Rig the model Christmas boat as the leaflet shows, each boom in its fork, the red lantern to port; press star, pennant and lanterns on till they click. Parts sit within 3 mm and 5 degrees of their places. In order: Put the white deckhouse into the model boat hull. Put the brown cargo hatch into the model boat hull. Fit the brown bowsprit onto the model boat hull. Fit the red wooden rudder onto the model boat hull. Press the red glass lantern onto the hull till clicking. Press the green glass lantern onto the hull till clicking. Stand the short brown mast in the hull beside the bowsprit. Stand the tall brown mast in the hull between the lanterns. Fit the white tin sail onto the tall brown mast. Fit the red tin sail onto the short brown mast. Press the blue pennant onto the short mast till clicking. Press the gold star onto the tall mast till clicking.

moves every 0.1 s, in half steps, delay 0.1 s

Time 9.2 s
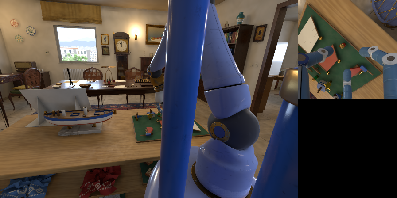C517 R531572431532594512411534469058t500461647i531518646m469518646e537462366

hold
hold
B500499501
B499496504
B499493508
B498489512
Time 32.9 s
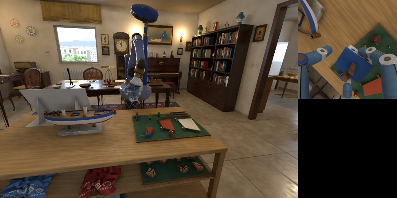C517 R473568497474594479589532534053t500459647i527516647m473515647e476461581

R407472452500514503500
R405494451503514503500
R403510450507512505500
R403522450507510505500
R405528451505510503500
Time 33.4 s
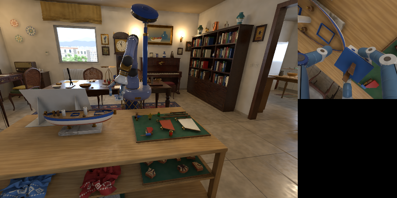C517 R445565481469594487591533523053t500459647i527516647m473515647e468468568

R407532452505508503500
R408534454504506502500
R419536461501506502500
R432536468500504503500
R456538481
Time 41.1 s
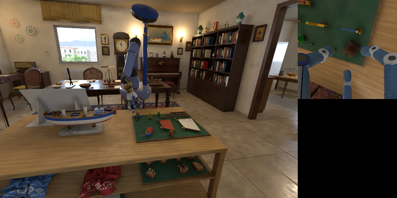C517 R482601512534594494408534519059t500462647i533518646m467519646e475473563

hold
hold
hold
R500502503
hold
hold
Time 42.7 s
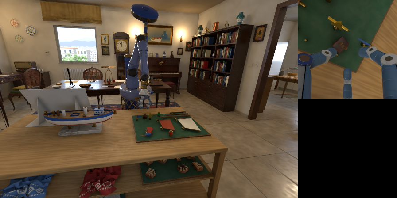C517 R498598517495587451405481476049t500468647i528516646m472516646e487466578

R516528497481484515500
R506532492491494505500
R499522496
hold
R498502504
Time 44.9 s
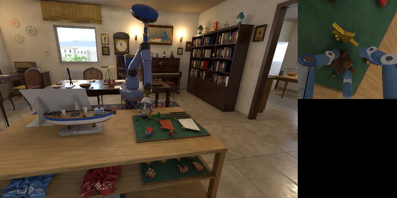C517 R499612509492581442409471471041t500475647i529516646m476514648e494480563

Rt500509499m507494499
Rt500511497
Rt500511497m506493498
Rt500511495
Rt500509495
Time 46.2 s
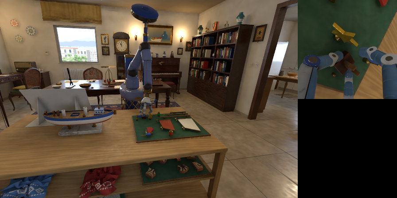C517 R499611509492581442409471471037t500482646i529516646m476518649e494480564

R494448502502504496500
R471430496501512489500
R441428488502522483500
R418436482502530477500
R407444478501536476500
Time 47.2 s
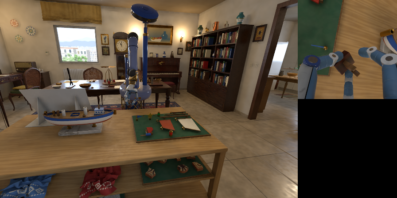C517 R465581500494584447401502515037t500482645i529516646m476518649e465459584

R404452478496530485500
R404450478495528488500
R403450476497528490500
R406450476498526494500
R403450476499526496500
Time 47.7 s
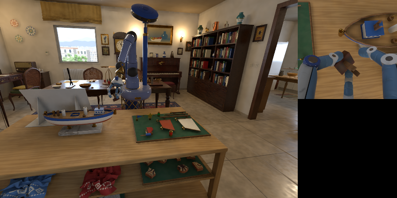C517 R439566492490584447410515540037t500482645i529516646m476518649e465458587

R401448477499526498500
R403448476501524502500
R404448475501524504500
R403452473502524506500
R402468466508524509500
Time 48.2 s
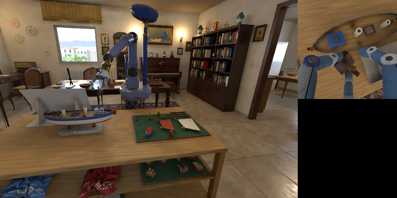C517 R413552484479585451421515560037t500482645i529516646m476518649e467462579

R405492456514524514500
R420526447521522516500
R435556442525520521500
R448578442525516524500
R458588446522514523500
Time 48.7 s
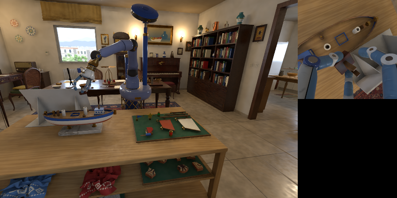C517 R391557471459587473434492575037t500482645i529516646m476518649e468486550

R466586455518510522500
R475578466512508521500
R486564483507504515500
R493550495
R497528503500500503500
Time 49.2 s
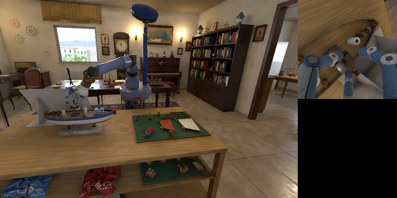C517 R384575461444582489443472577037t500482645i529516646m476518649e466507537

R498510504
hold
hold
hold
hold
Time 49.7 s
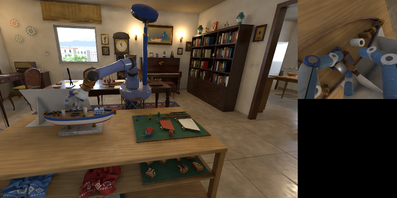C517 R384579460443582489443471577037t500482645i529516646m476518649e466510536

hold
R501498504
hold
hold
R499498506
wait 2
R503504500507500502500
R506508498515500503500
R506512498517500502500
R504510502514500501500
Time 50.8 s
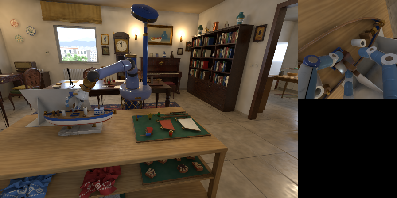C517 R385580459442582495444465575037t500482645i529516646m476518649e463515535

R502504506508500501500
hold
R500500510500500500500
hold
hold
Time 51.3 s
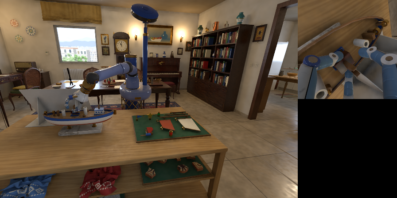C517 R385581459442582500444460573037t500482645i529516646m476518649e460518534

hold
R500500510
R500506510500500500500
R500510510503502500500
R499510508
R500510510
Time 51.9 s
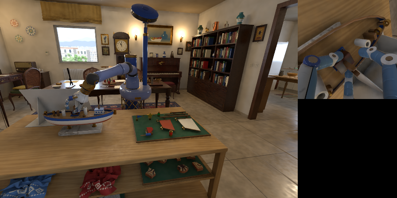C517 R385582459442582501444460573037t500482645i529516646m476518649e459520534

R502510512
R502510512
R500512510
R500508510
R500498513
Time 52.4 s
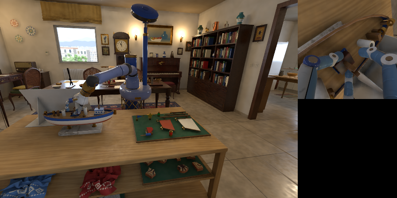C517 R385585458442581501445459573037t500483645i529516646m476519650e459522533

Rt500492504
R500498510t500488505
Rt500486505
Rt500488503
Rt500501499
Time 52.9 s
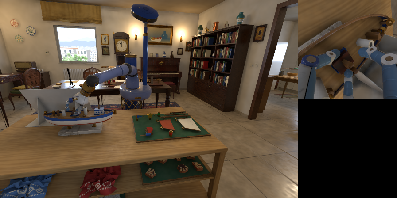C517 R385585459442581502445459573043t500471650i529516646m478516649e459521533

Rt500490499m495503500
Rt500492499m493504500
Rt500489500m493504500
Rt500486500m495503500
Rt500483501m500499500
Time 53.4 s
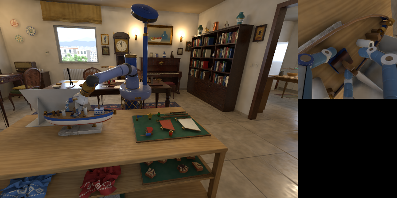C517 R385584459442581502445459573051t500466648i529516646m472519649e459521533

Rt500481501m503498500
hold
Rt500487502
Rt500491502
Rt500495503
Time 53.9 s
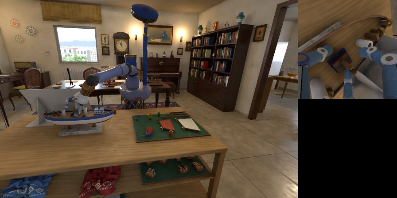C517 R385584459442581501445459573054t500459648i529516646m473518649e459521533

Rt500496503m501499500
Rt500497503m502498500
Rt500495502m503497500
R501504514t500494500m503495500
R511490514t500492499m504493500
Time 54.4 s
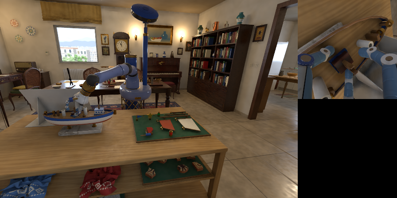C517 R385584458442582501444460573052t500463650i529516646m474519649e459521534

R523472512t500494497m504492499
R530458512t500497498m502493498
R529460513t500502499m499496498
R516476513t500505500m496502499
Rt500507499m495504499
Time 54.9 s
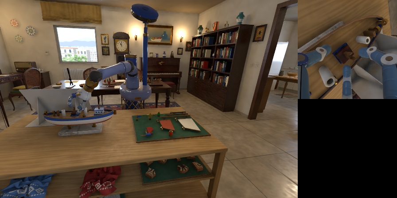C517 R391576458442581501444460572052t500457648i529516646m477512648e464515535

Rt500507499m495505499
Rt500505499
R503492513500498500500t500505499i497498500m506497499
R512474527503496495500t500509500i492496501m505497500
R521454542505494491500t500511500i492495500
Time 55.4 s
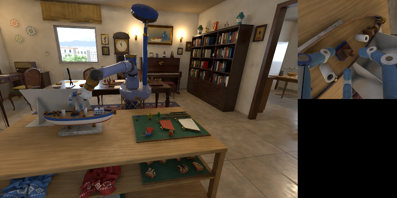C517 R392574459443582501444459572047t500467647i527516646m475515647e465512536

R533434556506490485500t500505500i495497500m504497500
R539422564508486481500m501499499
R543418568508480478500t500505498i493496497m507496497
R550426568508476475500t500501500i499500500m501500500
R564440566511468476500t500505498i494497497m506497498
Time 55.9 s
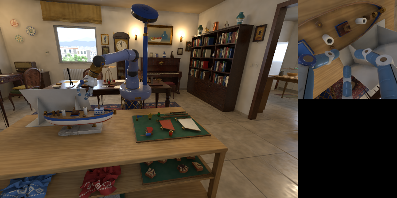C517 R402557474457590499428466560029t500476646i518511646m481511645e473487549

R578460563515462477500t500508497i490494496m510494496
R590486556520456481500t500499501i502501501m498501501
R597506550523452484500t500497502m495503503
R599520543525450487500t500496502
R601528541528448490500e532516492
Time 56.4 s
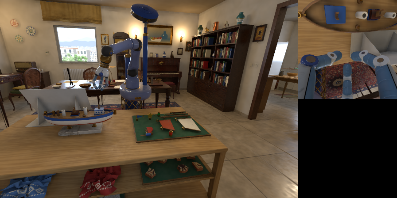C517 R425552488473596501406474522027t500477646i518510646m481511646e479472565

R601532539528446493500
R601532539526444494500
R601532539527442496500
R601532539529440497500
R601532539527440498500
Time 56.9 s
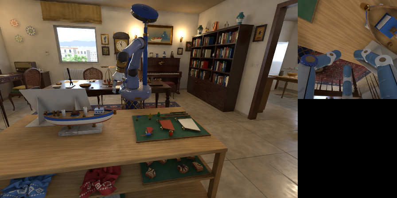C517 R453560498474596512409480465030t500477646i520511646m480512647e487471571

R601532541526438500500
R603532540527436501500
R601532539525436503500
R601532539525434505500
R601532541525434505500
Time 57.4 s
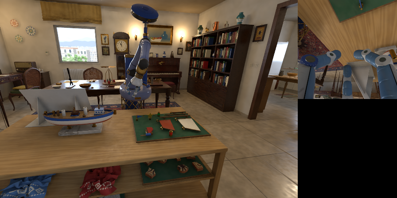C517 R480569509463592516446493416030t500477646i520511646m480512647e497472576

R603532540525434505500
R601534539524432507500
R601534541522432508500
R601534541520432509500e566556498
R601534541520434509500
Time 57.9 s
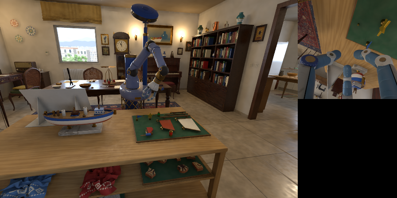C517 R507578519448585507507513401030t500477646i520511646m480512647e511478581

R601532541519434510500
R598532541519434510500
R598534541519436510500
R598534541516438510500
R598534541516438510500
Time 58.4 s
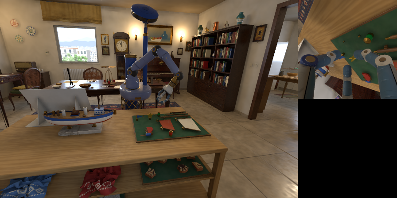C517 R534586529441580488560533427030t500477646i520511646m480512647e524488588

R598532541515440509500
R598534541515442509500
R595534541514442507500
R592538536511446507500
R578542529509452505500
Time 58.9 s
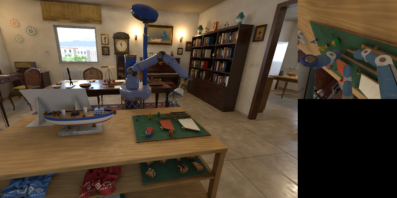C517 R559594538445578469583546469030t500477646i520511646m480512647e533498593

R556546521508462504500
R525546508504478502500
R503538497502490499500
R495522497
hold
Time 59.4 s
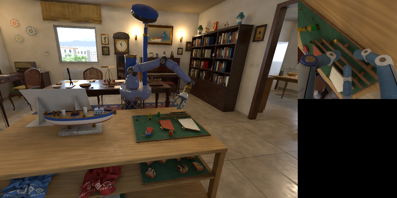C517 R572606542453578459586551497030t500477646i520511646m480512647e538509596

hold
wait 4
R497500503
hold
hold
Rt500495500i497498500m502499500
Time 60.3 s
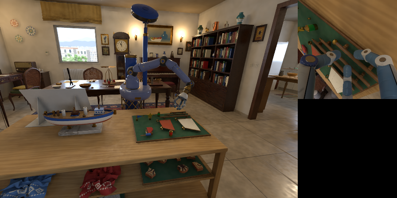C517 R571606541453578459586550497030t500477646i520511646m480512647e538508596

Rm504498500
hold
Rt500498500
hold
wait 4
R491510495
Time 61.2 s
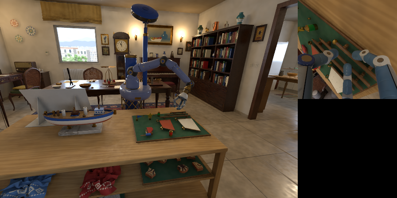C517 R571606541453578459586550497028t500472646i517510646m484510647e538508596

R485520484500502500500
R481526480
R482526484
R484522490
R488516495
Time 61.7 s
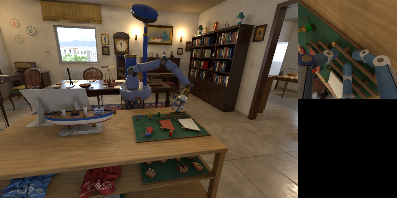C517 R568611537453578459586550496028t500472646i517510646m484510647e538511593

R493508498
hold
Ri500501501
hold
R497502503m503498500
Ri496499500
Rm504498500
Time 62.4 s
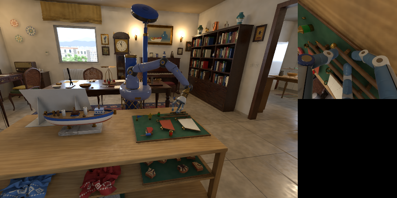C517 R567613536453578459586550496026t500472646i516509646m485509647e538511592

Rm504498500
Ri498499500m504498500
Rm504497499
Rm504497499
Ri498500500m504497499
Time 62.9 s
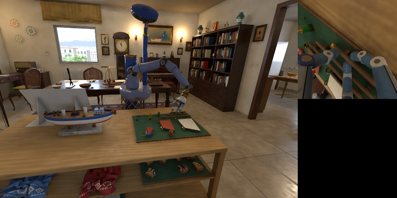C517 R567613536453578459586550496021t500472646i513508647m489506647e538511592

Rm504498499
Ri497499500m505498499
Rm506498498
Ri497499500m507498497
Rm508498496
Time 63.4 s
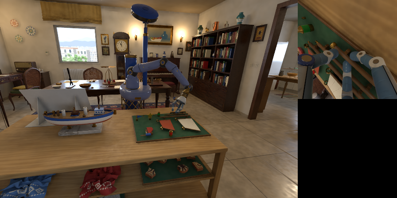C517 R567613536453578459586550496020t500472646i512507648m490505648e538511592

hold
hold
hold
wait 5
Ri493496496m507497496
Rm509497495
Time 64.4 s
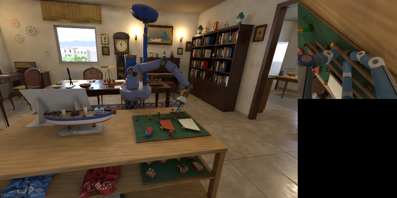C517 R567613536453578459586550496019t500472646i512507648m490505647e538511592

Ri493496497
Rm510499495
Rm510500495
Rm511501496
hold
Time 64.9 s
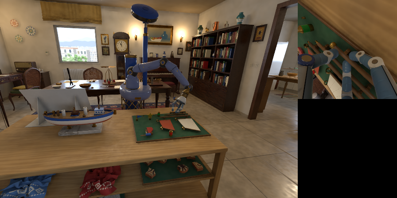C517 R567613536453578459586550496018t500472646i512506648m490504646e538511592

hold
hold
R498480504
R498458504
R498438504
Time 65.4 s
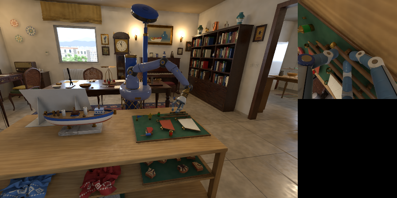C517 R567612536453578459586550496018t500472646i512506648m491505647e538510592

R498428501
R498430501
R498438504
R498454504498500501500
R498466504
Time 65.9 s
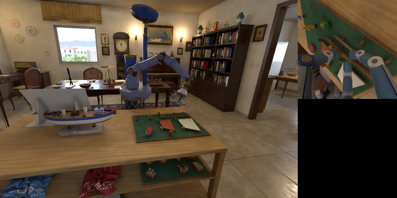C517 R567593536453578459587550496018t500472646i513505648m492505647e532497594

R500482503
hold
hold
hold
B500499500
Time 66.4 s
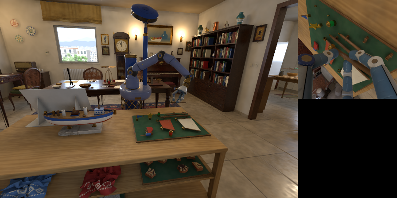C517 R567589536453578459586550496018t500472646i513505648m492505647e532496595

B501492500
B504480501
B507466501
B508454501
B509446501
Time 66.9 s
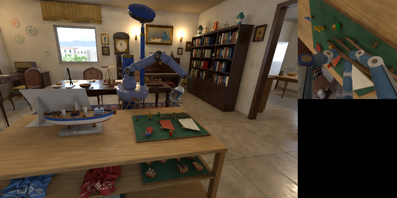C517 R557589532453578459586550496018t500472646i513505648m492505647e524496592

B510443502
B510443502
B509448501
B507457501
B504469501
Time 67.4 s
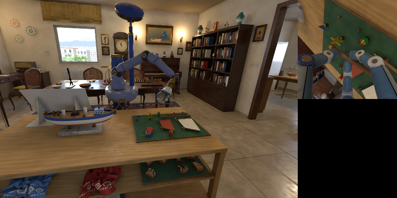C517 R527589522453578458587550497018t500472646i513505648m492505647e493497578

B502483500
hold
hold
hold
hold
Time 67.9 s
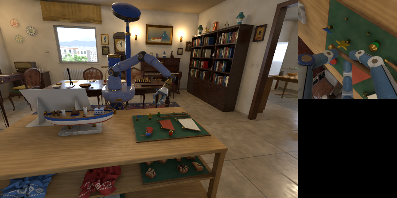C517 R524590520453578458586550497018t500472646i513505648m492505647e489498576

hold
hold
R481480495503500500500
R460460489507498502500
R442442483510498502500
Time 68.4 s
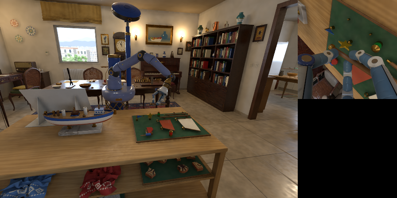C517 R520586519453579460586551499018t500472646i513505648m492505647e486494575

R431432479511498501500
R425426478513498500500
R423424478512498498500
R420428475512498498500
R416434473512500498500
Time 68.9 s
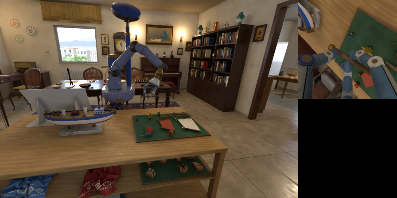C517 R500567512455583467587549507018t500472646i513505648m492505647e468475573

R409448471512502498500
R405460469510504500500
R401474467511504501500
R398486467513506503500
R397494466513508503500
